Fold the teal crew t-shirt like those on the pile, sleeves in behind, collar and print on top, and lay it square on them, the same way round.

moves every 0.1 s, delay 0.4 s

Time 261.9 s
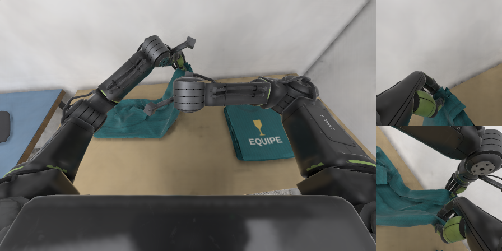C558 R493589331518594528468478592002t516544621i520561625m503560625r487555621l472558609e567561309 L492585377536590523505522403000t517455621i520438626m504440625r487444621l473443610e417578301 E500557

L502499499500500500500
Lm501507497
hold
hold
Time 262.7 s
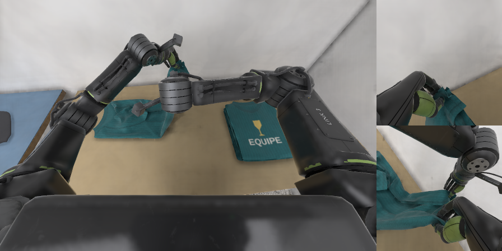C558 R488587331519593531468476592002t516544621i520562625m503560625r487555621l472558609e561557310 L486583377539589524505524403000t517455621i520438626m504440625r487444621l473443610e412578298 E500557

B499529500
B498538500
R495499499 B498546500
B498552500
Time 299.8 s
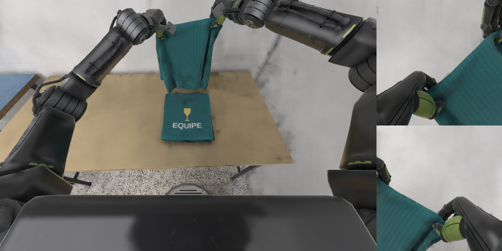C558 R521553398475581554479441578001t521546621i519563626m504559625r487555622l473557609e593533298 L472560398513581558491559420006t515458621i521437625m504437625r487440622l473440609e410566301 E500557

hold
hold
hold
hold
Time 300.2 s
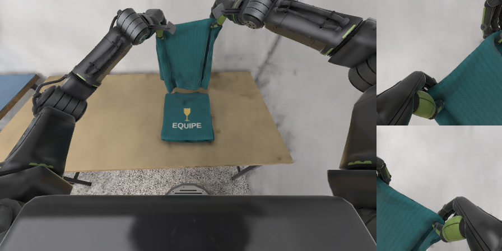C558 R521553398475581554479441578001t521546621i519563626m504559625r487555622l473557609e593533298 L472560398513581558491559420006t515458621i521437625m504437625r487440622l473440609e410566301 E500557

hold
hold
hold
hold
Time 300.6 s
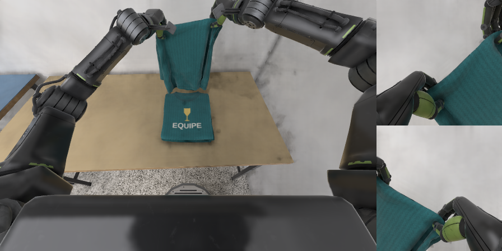C558 R521553398475581554479441578001t521546621i519564626m504559625r487555622l473557609e593533298 L472560398513581558491559420006t515458621i521437625m504437625r487440622l473440609e410566301 E500557

hold
hold
hold
hold
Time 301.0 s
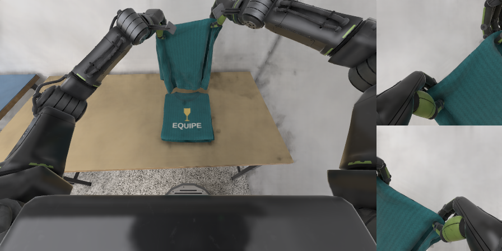C558 R521553398475581554479441578001t521546621i519564626m504559625r487555622l473557609e593533298 L472560398513581558491559420006t515458621i521437625m504437625r487440622l473440609e410566301 E500557

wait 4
R499502502 L499501504
R498506506500501500500 L499503510
R497508507500502500500 L499505512
R497508505 L498505512500499500500
R498508502500502500500 L498504510
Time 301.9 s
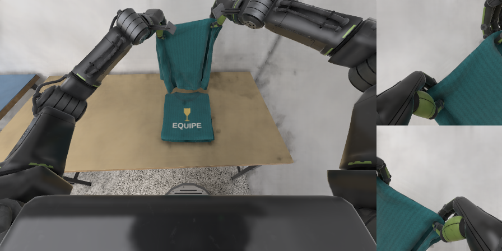C558 R521553398475581554479441578001t521546621i519563626m504559625r487555622l473557609e593533298 L472560398513581558491559420006t515458621i521437625m504437625r487440622l473440609e410566301 E500557

R499507500 L499504507
R499506495 L499504504501499500500
R500505491501500500500 L499505502
R501505486 L500505498
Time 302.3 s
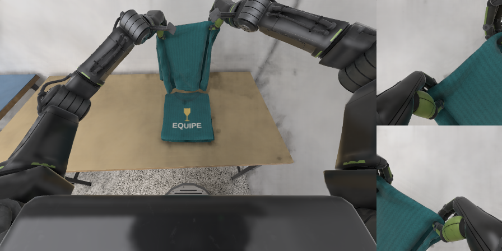C558 R520557401475581554480442579001t521546621i519564626m504559625r487555622l473557609e590536300 L471563403513581557491558419006t514458621i521437625m504437625r487440622l473440609e413566303 E500557

R501506483 L500506494
R501506480 L499505488
R500506478 L499505484
R500506480e508502495 L499506481
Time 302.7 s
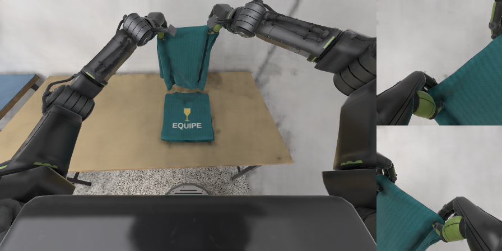C558 R520560400476580554481441579001t521546621i519564626m504559625r487555622l473557609e591538300 L471565406513581558492559420006t514458621i521437625m504437625r487440622l473440609e414567303 E500557

R500508482 L500506479
R500509482 L500507480
R500511482 L500508482
R500510483 L500509482e491506493
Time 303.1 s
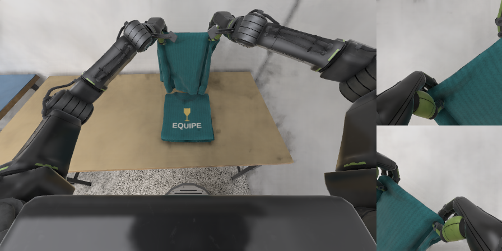C558 R520563392476580555481441578001t521546621i519564626m504559625r487555622l473557609e596541297 L471568402513580558492559420006t514458621i521437625m504437625r487440622l473440609e412570301 E500557

R500512483 L499509482t504478490
R499512482 L499510483
R500513482 L500511483m501509497
R500513482 L500512482
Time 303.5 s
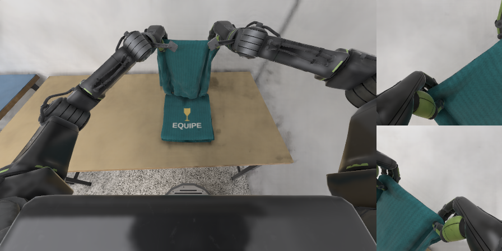C558 R520568385476580555481441578001t521546621i519564626m504559625r487555622l473557609e600544295 L471572394512580558492559420006t514458621i521437625m504437625r487440622l473440609e408574298 E500557

R500514482 L500512482i500517494
R500513482 L500512483l500501500
R500514481 L500512483
R499514481e504505496 L499512482i498517494r500504499
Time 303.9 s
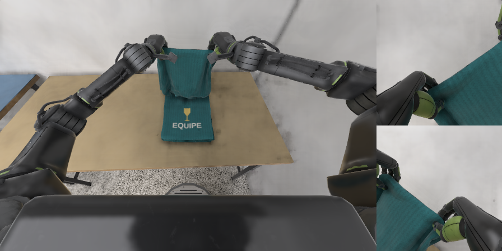C558 R520574378476580555481441578001t521546621i519564626m504559625r487555622l473557609e603548292 L471577387512580558492559420006t514458622i521437625m504437625r487440622l473440609e404578295 E500557

R500514482e503506496 L500512482
R499514482499500500500 L500513482
R500514482 L500512483t504477489
R500515482 L500514483499500500500i500518494
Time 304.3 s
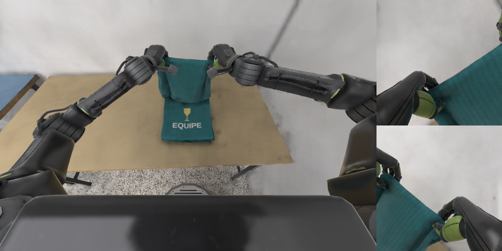C558 R520580370476580555481441578001t521546621i519564626m504559625r487555622l473557609e606553290 L471583380512581558492559420006t515458622i522437625m505437626r487440622l473441609e401582291 E500557

R500514482 L500513483
R500514482 L500512483m500509496e494505493
R500514482 L500512483
R500515483499500500500e501506497 L500513484t504476489m500510496l500501500
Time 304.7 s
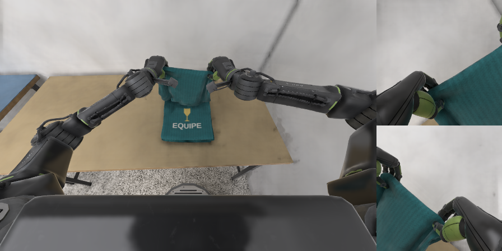C558 R520587363476581554481442579001t521546621i519564626m504559625r487555622l473557609e608557288 L471589372512581558492559420006t514458622i521437625m505437625r487440622l473441609e399587286 E500557

R500514484 L500512484499500500500
R499514484 L500512484
R499514484 L500513485
R500513485 L500513485i498518493r500504499
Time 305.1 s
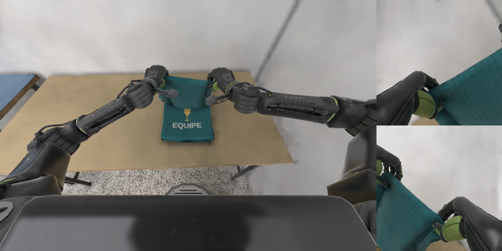C558 R520593355476581554481442579001t521546621i519564626m504559625r487555622l473557609e610561285 L471595365512581557492559419006t515459622i522438626m505437625r487440622l473441609e396589282 E500557

R500513485499500499500 L500512486
R500513486 L500511486499500500500
R500513486 L499511487r501504499
R500512487 L499511488
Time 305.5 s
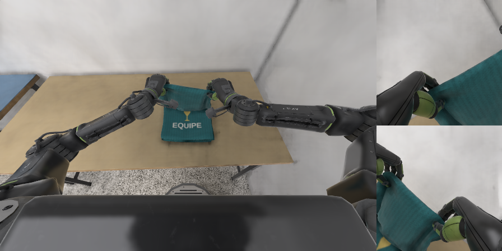C558 R520600349476581553482442579001t521546621i519564626m504559625r487555622l473557609e610564284 L471601359512581557492558419006t515459622i522438626m505437626r487440622l473442609e395593278 E500557

R500512487499500500500 L500511488499500500500
R500512488 L500511488
R500511489e500504498 L500510489
R500511489 L501509489
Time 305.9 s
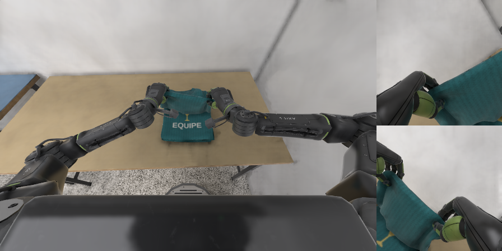C558 R520606343477582553481443580001t521546621i519564626m504559625r487555622l473557609e611568282 L471607354512582556492557418006t515459622i522438626m504437626r487441623l473442609e394595274 E500557

R499510489499500500500 L501509489499500500500
R499510490 L500509490e498501496
R500509491 L499509491
R500509491 L500508492
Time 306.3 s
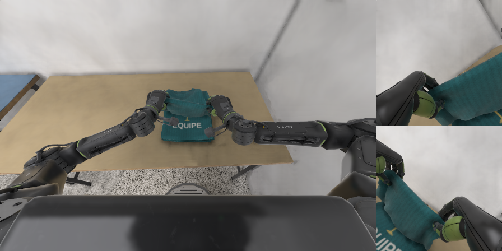C558 R520612338477582552481444581001t521546621i519564626m504559625r487555622l473557609e611572280 L471612349512583555492556418006t515459622i522438626m504437626r487441623l473442609e393598270 E500557

R500508491499500500500 L500507493499500500500
R500507493 L500506493
R500507494 L500506493
L500503496
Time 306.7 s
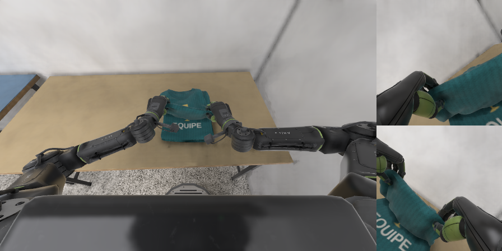C558 R520617334477583551481445581001t521546621i519564626m504559625r487555622l473557609e611574279 L471616345512583554492555417006t515459622i522438626m504437626r487441623l473442609e392599268 E500557

R500500498
hold
hold
hold
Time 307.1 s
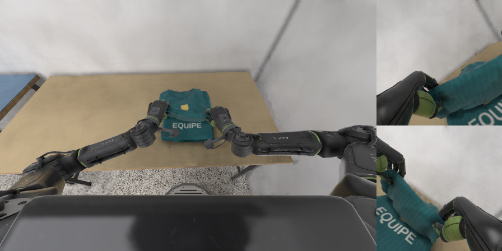C558 R520621331477583550481445582001t521546621i519563626m504559625r487555622l473557609e611577278 L471620342512584554492555417006t515459622i522438626m504437626r487441623l473442609e392600266 E500557

hold
R500500497 L500500497
R500501495501500500500 L500501495501500500500
R500502495 L499501493
R500502495502500500500 L499501493502500499500
R500502494 L500501493
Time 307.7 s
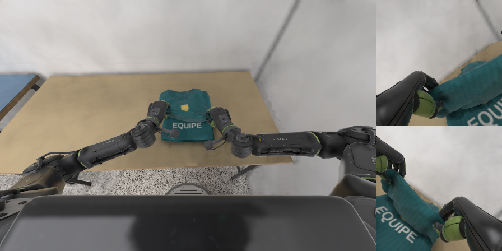C558 R520621331477583550481445582001t521546621i519563626m504559625r487555622l473557609e611577278 L471620342512584554492555417006t515459622i522438626m504437626r487441623l473442609e392601265 E500557

R500502493502500500500 L500502492502500500500
R501503493502500501500 L500502491502500500500
R501504493502500501500 L500502491502500500500
R500504492502500500500 L500503491502500500500
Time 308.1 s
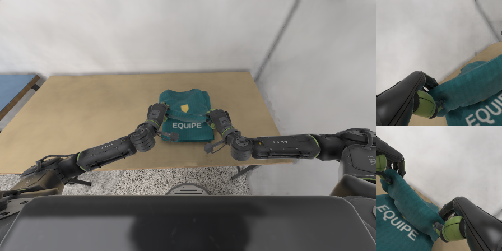C558 R520622329477582552481444580001t521546621i519563626m504559625r487555622l473557609e611578277 L471621340513582555492556418006t515459622i522438626m504437626r487441623l473442609e392601263 E500557

R500504492502500500500e500503499 L500504491502500499500
R500504492503499501500 L500504490503500499500r501507497
R500504492 L500504490503500500500
R501505492502500500500 L500504490503500500500e499501495
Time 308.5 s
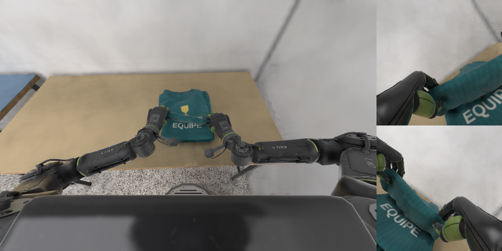C558 R521624327476581554482441579001t521546621i519564626m504559625r487555622l473557609e611581275 L471622337512581557492558419006t515459622i522438626m504437626r487441623l473442609e391603261 E500557

R500505492503500501500 L500504491r501505498
R500505492503500501500 L500504491503500500500
R500505492503500500500 L500504491503500499500
R500505493503500500500 L500505491503500499500
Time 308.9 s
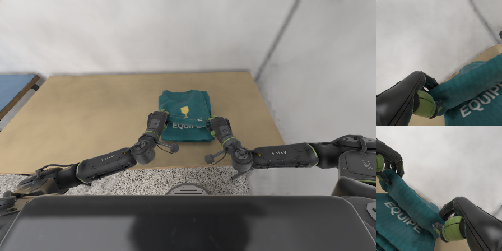C558 R521626324476579557482439577001t521546621i519564626m504559625r487555622l473557609e612582274 L472624333513579560492562422006t515459622i522438626m504438625r487442622l473442609e391604257 E500557

R500505493503500501500 L500505491503500500500
R501505493503500501500 L500505492503500500500
R501504494 L500505493
R500504495502500500500 L500504493502500500500
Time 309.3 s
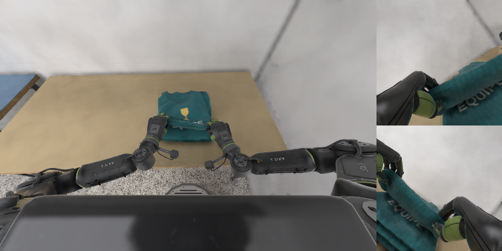C558 R521629321475576560482435574000t521546621i519564626m504559625r487555622l473557609e611585272 L472626330514576564493565424006t515459622i522438626m504438625r488442622l473442609e390605254 E500557

R500504495502500501500 L499503494502500500500
R500503495502500501500 L499503495502500500500
R500502496 L500502495
R500501497501500500500 L500501496501500499500
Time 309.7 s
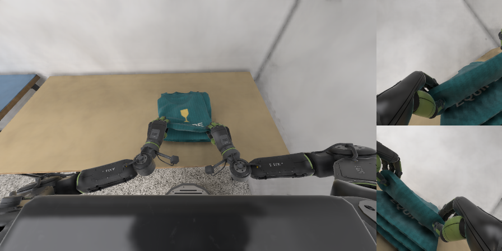C558 R521631319474573563483432572000t521546621i519564626m504559625r487555622l473557609e611587270 L472629327514574566492567427006t515459622i522438626m504438625r488442622l473442609e390606251 E500557

hold
hold
L500498499
hold
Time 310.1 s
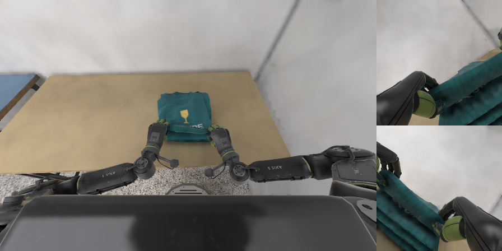C558 R521632317474572565483431570000t521546621i519564626m504559625r487555622l473557609e610589269 L472631325514572568492569428006t515459622i522438626m504438625r488442622l473442609e390607249 E500557

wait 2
R500499498 L500499499
R500499497 L500500499
R500500496 L500500498501499500500
R499501495 L500500498
R499501495501500500500 L500501498
R500500495
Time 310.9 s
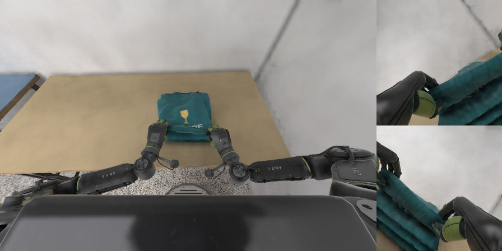C558 R521633317474571565483430570000t521546621i519564626m504559625r487555622l473557609e610589269 L472631325514572568493569428006t515459622i522438626m504438625r488442622l473442609e390607248 E500557

R500500495e499500501 L500500498501500500500
R499500495 L500500498
R499500495501500500500 L500501498
R500501495 L500501498
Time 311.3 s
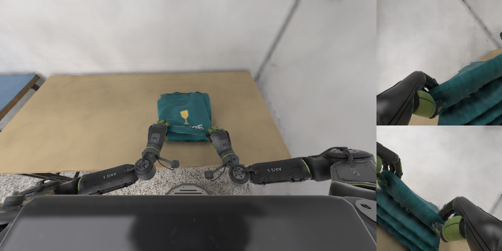C558 R521633316474571565483430570000t521546621i519564626m504559625r487555622l473557609e610590268 L472631325514571569493570429006t515459622i522438626m504438625r488442622l473442609e391607248 E500557

R500500496
R500500497
L500500499
R500499498
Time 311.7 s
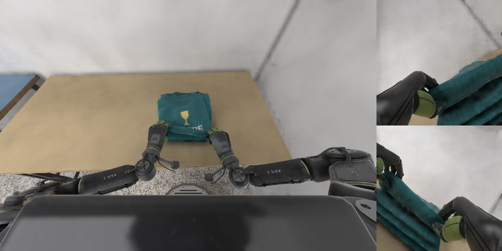C558 R520634314474571566483430569000t521546621i519564626m504559625r487555622l473557609e610591268 L472632324513571569493570429006t515459622i522438626m504438625r488442622l473442609e391607247 E500557

hold
hold
L500499499501500500500
hold
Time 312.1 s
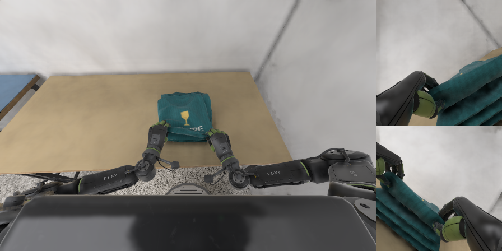C558 R520634313474570566483429569000t521546621i519564626m504559625r487555622l473557609e610591268 L472632324513571569493570429006t515459622i522438626m504438625r488442622l473442609e391608247 E500557

Rt498518491i501481493 Lt503477490i499517494
Rt497513495i501484495m500495498 L500498499t503480491i499516494m500508497r500504498
Rt496511495i501485495m500496498 L500498498t503481492i499515495
Rt496507497i500487496m500497498r500501500l500501500 Lt502486495i499512496m500506498r500503499l500499500
Rt495497501i501492498m500499500r500503500l500504500 Lt501498499i499507498m500504499r500500499l500497500
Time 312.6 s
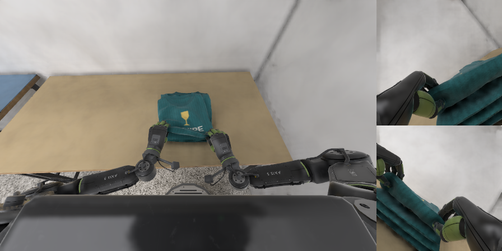C558 R520634313474570566483429569000t521546621i519564626m504559625r487555622l473557609e610591268 L472632324514570570493571430006t515459622i522438626m504438625r488442622l473442609e391608247 E500557

R500499498t494490502i501496499m500501500r500505500l500506500 Lt500506501i499502499m500502499r500497500l500495500
Rt494487502i501501499m500504500r500508500l500508500 Lt500510501i499498499m500498499r500494500l500493500
Rt496488501m500505500 Lt500509501r500494500
R500498499t498493501m500503501 L500498498i500497500r500497500
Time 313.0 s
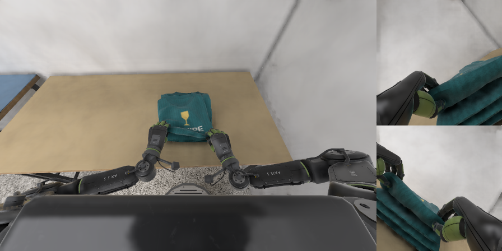C558 R520634313474570566483429569002t521544622i520563626m504560625r487556622l473557609e610591268 L472632324514570570493571430007t515460623i522438626m504438626r487442622l473442609e391608247 E500557

Rt500498500m500501500 Lt500503500i500499500
Rt500498500i500503500m500502500r500503500l500503500 Lt500503500i500497501m500497501r500497500l500496500
R500499499l500503500 Lt500501500
Rm500502500 Li500498500m500498500
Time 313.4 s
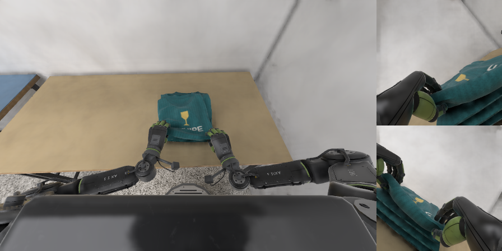C558 R521634313474570566483429569019t515530624i521563625m504564625r487564622l473565609e610591268 L472632324513570570493571430020t515471625i521436625m504436625r487436622l473435609e391608247 E500557

hold
Rt501497500i499503500m500503500r500503500l500503500 Lt500502500i500497500m500497500r500497500l499497500
Rm500503500
R500499499l500503500 L500498498
Ri500501500 Li500499500l500499500
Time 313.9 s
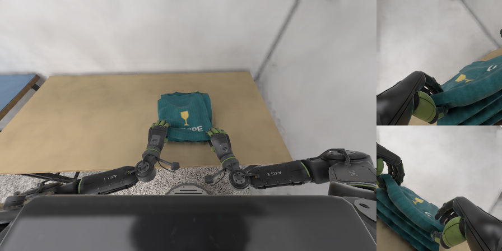C558 R521634312474570566483429569024t514527625i522566625m504566625r487567622l472568609e610591268 L472632324513570570493571430026t515474625i521433625m504433625r487433622l473431609e391608247 E500557

Rt500497500i500504500m500504500r500503500l500504500 Lt500503500i500496500m500496500r500497500l500497500
R500499498l500503500 Lt500504500r500496500l500496500
Lt500503500l500497500
hold
Rt500496500i500503500m500503500r500504500l500503500 Lt500503500i500497500m500497500r500497500l500497500
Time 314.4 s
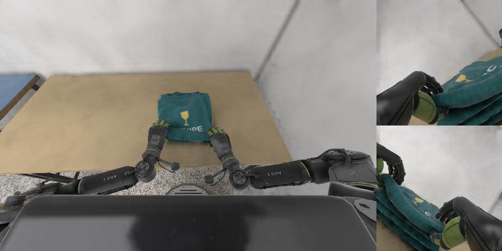C558 R521634312474570566483429569029t515524624i521569625m504569625r487570622l472572609e610591268 L472631323514570570493571430030t515476625i521431626m504430626r487430622l472428609e391608247 E500557

hold
hold
R500498499t500499500l500501500
Rt500499500i500501500m500501500l500501500 L499499498t501502500i500499500m500499500r500499500l500499500
R500499498l500501500 L499499496
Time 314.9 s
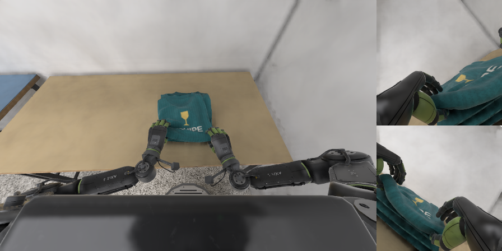C558 R521634312474570566483429569037t515521625i521573625m504573625r487573622l472575609e610591267 L472631323513570570493571430039t515480625i521426626m504426626r487425622l472424609e391608247 E500557

R500499497t500499500i500502500m500501500r500501500l500502500 L500499495t500502500i500498500m500498500r500498500l500498500
R500499495t500499500m500501500 L500499494
R501499495t500498500i500502500m500502500r500502500l500502500 L500498493t500502500i500498500m500498500r500498500l500498500
R501499495 L500498492
